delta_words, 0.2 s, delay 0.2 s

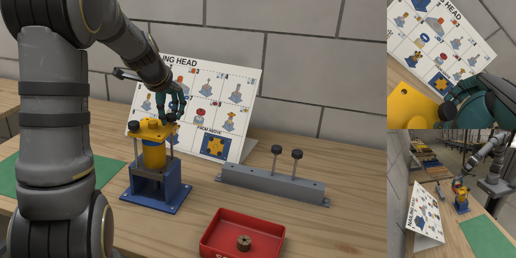R -55 384 781, 0 100 -1, 58 1 81, 31, tips 13 17 105, 20 61 105, 5 61 106. Base. Camera 605, 0 47 88, 100 0 0

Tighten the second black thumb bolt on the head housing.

R right 1 up 1 tipaway 1 ccw 38 open 1t500500500i500500500m500500500 B500500500
